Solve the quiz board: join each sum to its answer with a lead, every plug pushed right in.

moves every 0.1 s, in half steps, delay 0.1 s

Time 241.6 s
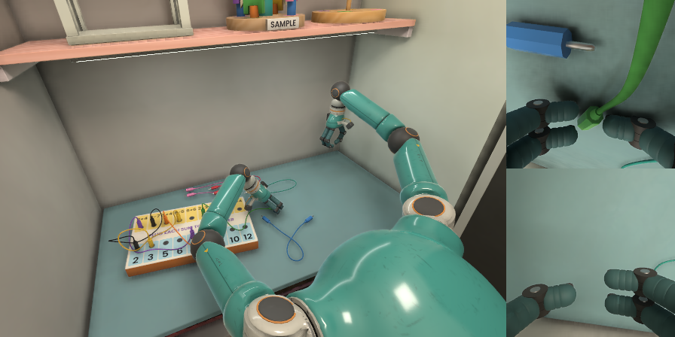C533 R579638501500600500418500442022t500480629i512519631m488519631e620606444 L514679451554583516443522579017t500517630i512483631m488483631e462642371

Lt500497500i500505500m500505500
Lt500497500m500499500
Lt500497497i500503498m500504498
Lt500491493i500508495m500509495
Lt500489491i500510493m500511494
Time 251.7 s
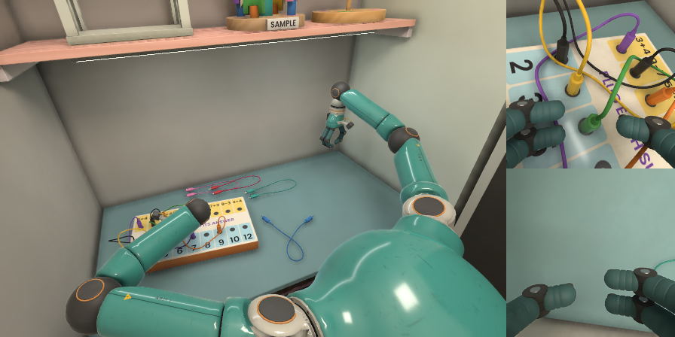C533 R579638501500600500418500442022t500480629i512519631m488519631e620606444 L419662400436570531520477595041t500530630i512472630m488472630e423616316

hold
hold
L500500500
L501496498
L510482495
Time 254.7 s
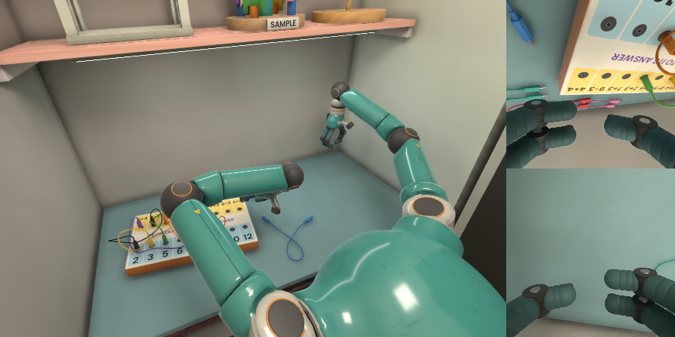C533 R579638501500600500418500442022t500480629i512519631m488519631e620606444 L493647427450571550418480446022t500520630i512481631m488481631e454597364

L552562531533458459500
L542572527531460463500
L525566516521474475500
L513552506509490489500
L504528500503498495500
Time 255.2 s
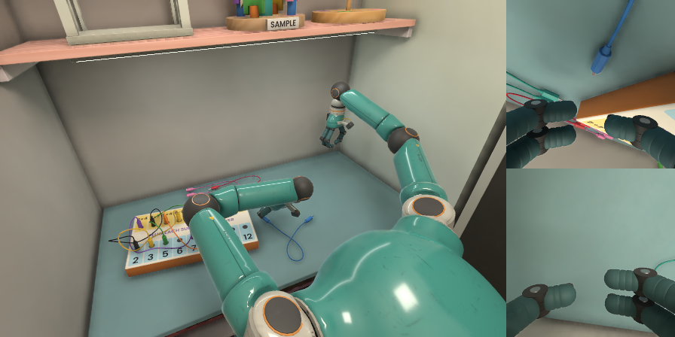C533 R579638501500600500418500442022t500480629i512519631m488519631e620606444 L504664434456573552440519423022t500520630i512481631m488481631e462613373

L500508500
L497500501500500500500
L500500500
L500502500
L500510500
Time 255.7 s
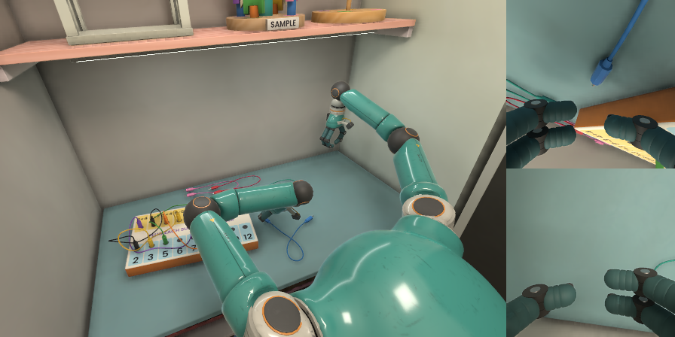C533 R579638501500600500418500442022t500480629i512519631m488519631e620606444 L504667434456573553440520422022t500520630i512481631m488481631e462616374

L500522500500498500500e505506503
L500532500500496500500
L500538500500496500500
L501536498
L503528499
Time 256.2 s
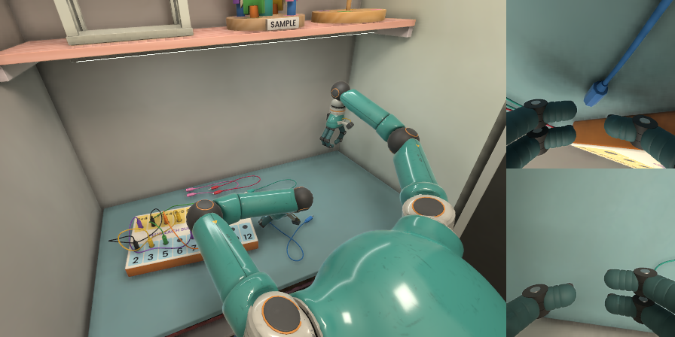C533 R579638501500600500418500442022t500480629i512519631m488519631e620606444 L504674434455573552442520421022t500520630i512481631m488481631e463619374

L500524500
L500520500
L500512500
hold
Lt500496500i500504500m500504500
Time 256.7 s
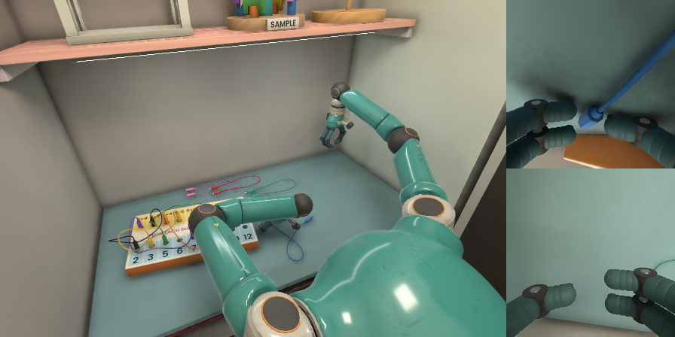C533 R579638501500600500418500442022t500480629i512519631m488519631e620606444 L504679434455573552442520421022t500520630i512481631m488481631e463623375

Lt500495500i500505500m500505500
Li500505500m500505500
Lt500497500i500505500m500505500
Lt500497500i500505500m500505500
Lt500497500i500505500
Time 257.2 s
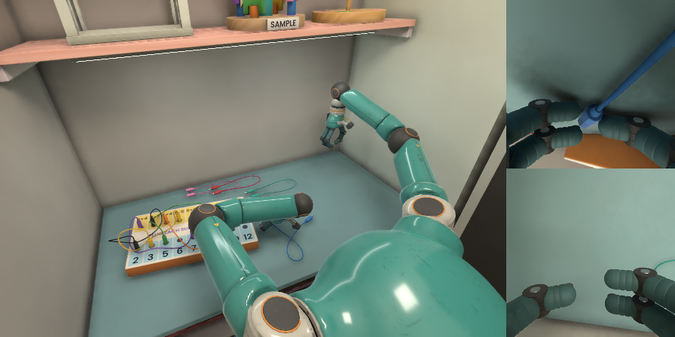C533 R579638501500600500418500442022t500480629i512519631m488519631e620606444 L504679434455573552442521421012t500515630i512484631m488487631e463623375

Lt500499498i500503499m500502499
Lt500493495i500508496m500507496
Lt500488492i500512494m500511494
hold
hold
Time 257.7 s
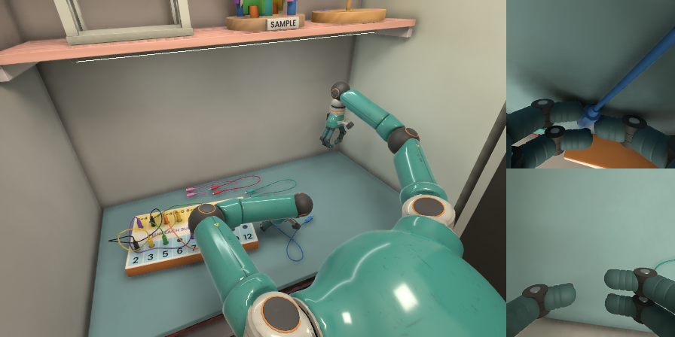C533 R579638501500600500418500442022t500480629i512519631m488519631e620606444 L504679434455573552442521421003t500511628i512486630m488497627e463623375

Lt500491495i500512495m500501500
L498502499t500494496i500510496m500498502
L498494499t500496497i500508497m500497503
L497484501t500497499i500507498m500496503
L499464502t500499499i500506498m500495502
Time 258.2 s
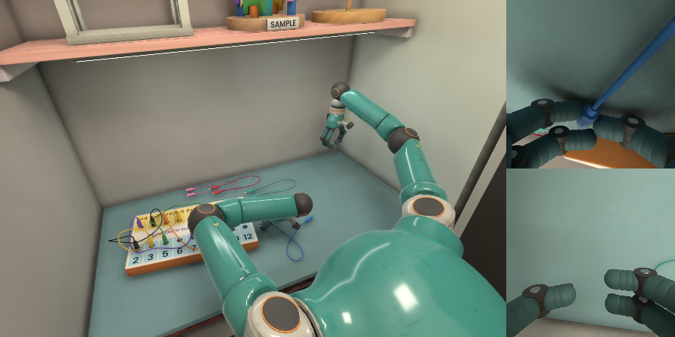C533 R579638501500600500418500442022t500480629i512519631m488519631e620606444 L504678434455573552442520421002t500511629i512486631m488497628e463623374

L500450500t500500499i500504498m500496502
L500464500t500500499i500504498e504474500
Lm500498501
Lm500499500
Lt500498499
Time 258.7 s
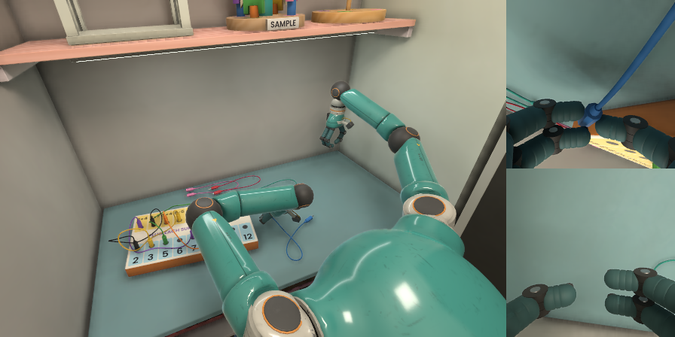C533 R579638501500600500418500442022t500480629i512519631m488519631e620606444 L504670434455573552442520421006t500513629i512487631m488493630e463617374

hold
L500488500
L500468500501498498500
L493442503504494486500
L484414506511490464500
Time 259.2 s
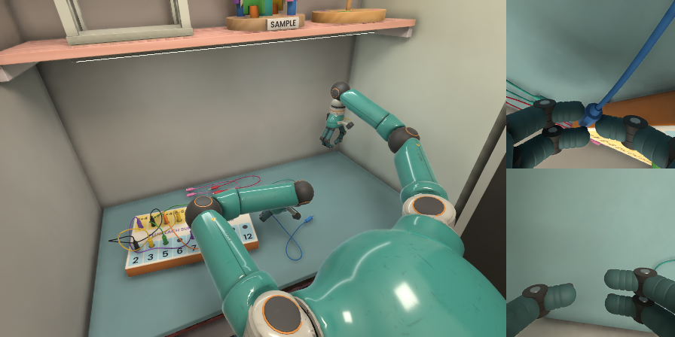C533 R579638501500600500418500442022t500480629i512519631m488519631e620606444 L504666434456573552443522420006t500512629i512487631m488492630e463616374

L473404509514484448500e433476453
L466416512514482438500e432490447
L464434515510480435500e438510449
L462448519507478433500e447520452
L460460517503478433500e454524454
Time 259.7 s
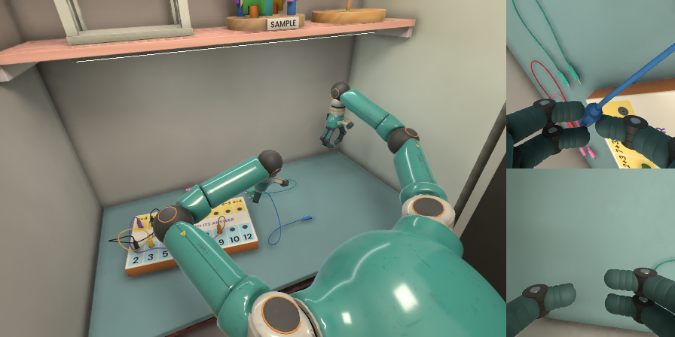C533 R579638501500600500418500442022t500480629i512519631m488519631e620606444 L497644438489582556478553418006t500512629i512487631m488492630e447613362

L461466516497478434500
L461476516491478435500
L462480519488478433500
L462484519484478435500
L462488519480480438500
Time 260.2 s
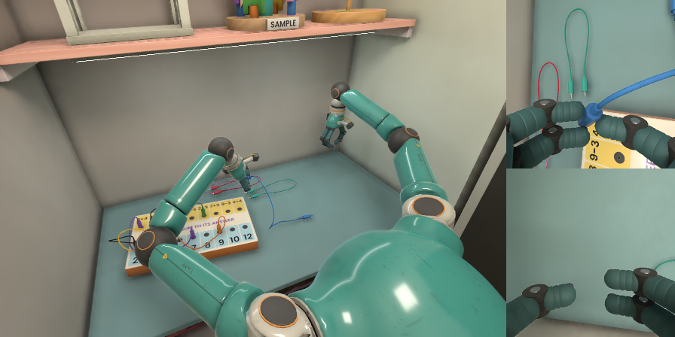C533 R579638501500600500418500442022t500480629i512519631m488519631e620606444 L487636442530580552529545415006t500512629i512487631m488492630e438620353

L463492517476482437500
L466496516470484438500
L468498517467486441500
L468502517463488443500
L473506513466490452500
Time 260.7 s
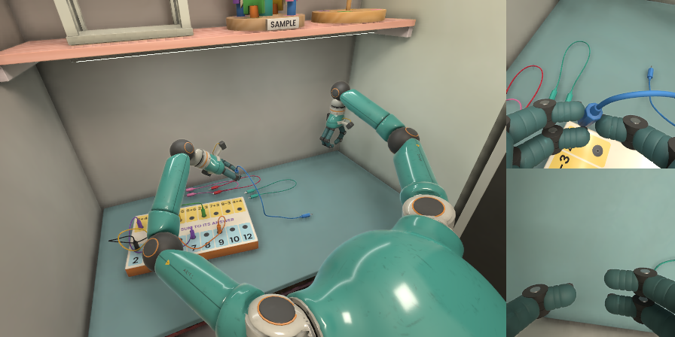C533 R579638501500600500418500442022t500480629i512519631m488519631e620606444 L478634447566564540556494417006t500512629i512487631m488492630e440627355

L483508508475494465500
L492508505484496480500
hold
hold
L498500499500500500500
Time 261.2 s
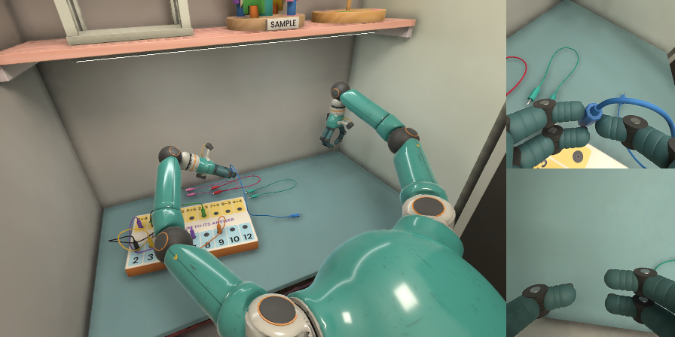C533 R579638501500600500418500442022t500480629i512519631m488519631e620606444 L475635448578553533555468423006t500512629i512487631m488492630e445628360

hold
hold
hold
hold
hold
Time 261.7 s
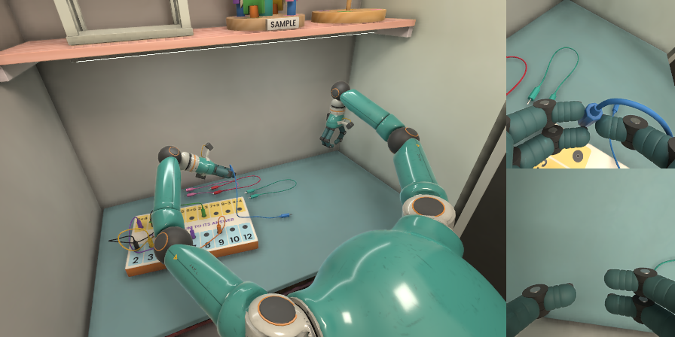C533 R579638501500600500418500442022t500480629i512519631m488519631e620606444 L475635448578553533555468423006t500512629i512487631m488492630e445628360

L497500498
L486500481500502504500
L474500462498506511500
L471508456495510518500
L475524461493514522500
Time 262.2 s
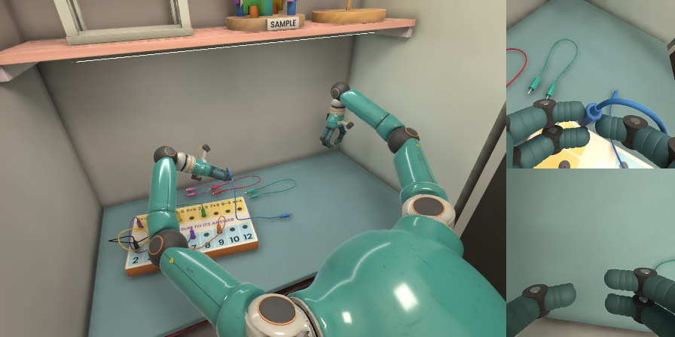C533 R579638501500600500418500442022t500480629i512519631m488519631e620606444 L471635443576558530554470421006t500512629i512487631m488492630e442628357

L486550477494512517500e494502491
L494576491494508513500e496516491
L498588499e500536493
L500584500e499544490
L503570499
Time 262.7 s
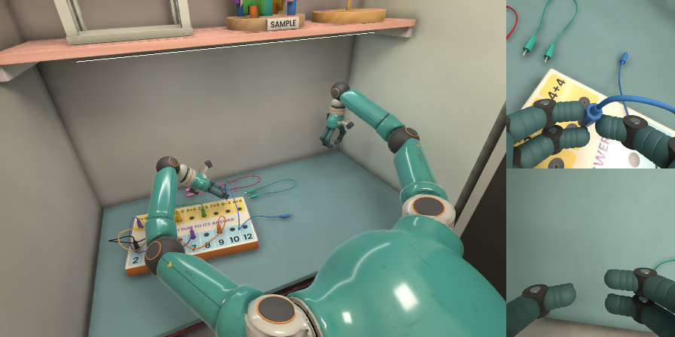C533 R579638501500600500418500442022t500480629i512519631m488519631e620606444 L468653438570568522552473419006t500512629i512487631m488492630e440631355

L500548500502500501500
L500526500
hold
hold
hold
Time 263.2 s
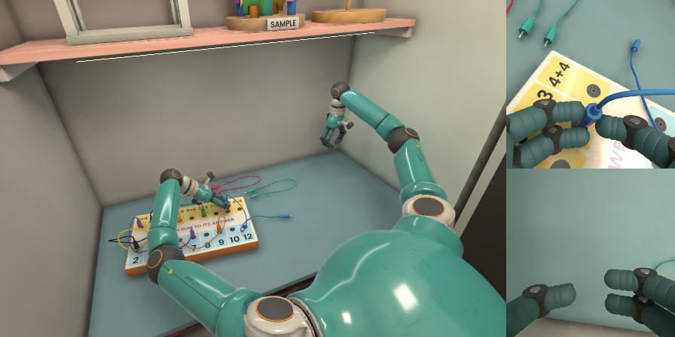C533 R579638501500600500418500442022t500480629i512519631m488519631e620606444 L468662438570568522552474418006t500512629i512487631m488492630e440637353

L500504500
L502506501
L502508501
L500508500t500497499m500501500
L498508499498500503500t500495498i500505498m500503499
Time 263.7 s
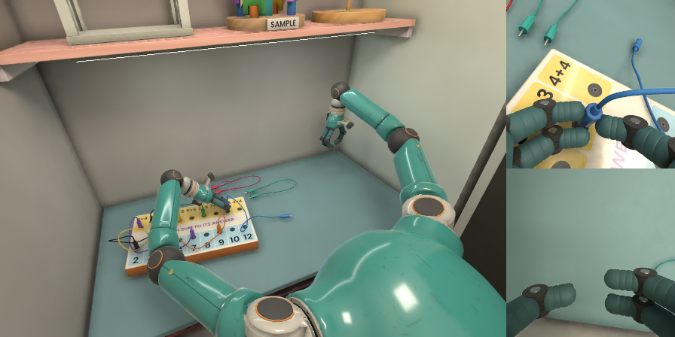C533 R579638501500600500418500442022t500480629i512519631m488519631e620606444 L469663438570568522552474418006t500512629i512487631m488492630e440638353

L500506500497500508500t500492496i500508497m500505498
L500506500496500514500
L498508499494500520500i500509496
L498506499495500523500i500510495
L500504500495500523500
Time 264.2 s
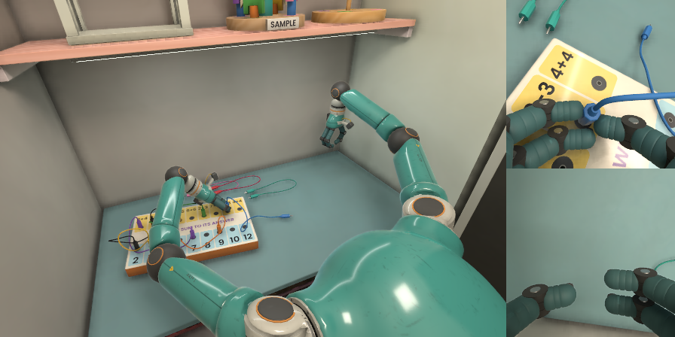C533 R579638501500600500418500442022t500480629i512519631m488519631e620606444 L468665438561577520555478419003t500511629i512486632m488497628e440636354

L500506500493500522500
L501504498493500522500t500491494i500511494m500502499
L501504498496500514500t500489493i500512494m500503498
Lt500488492i500514493m500504498
Lt500487491i500515492m500504498
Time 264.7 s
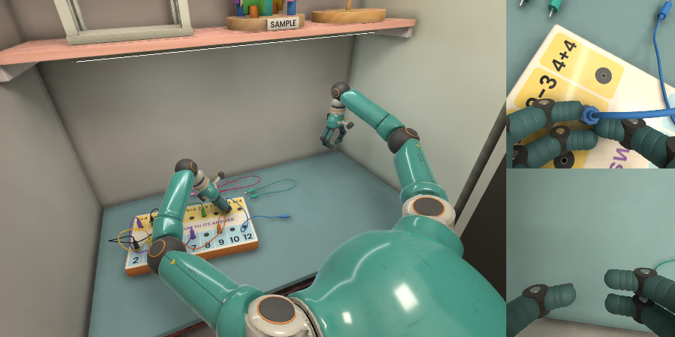C533 R579638501500600500418500442022t500480629i512519631m488519631e620606444 L468666438547587516558484420001t500511629i512486632m488499627e441632355

Lt500486489i500517490m500504497
L500502500500500500500t500485489i500518490m500504497
L501504498502500504500t500484489i500519489m500505497
L501508498506500506500
L501514498504500505500
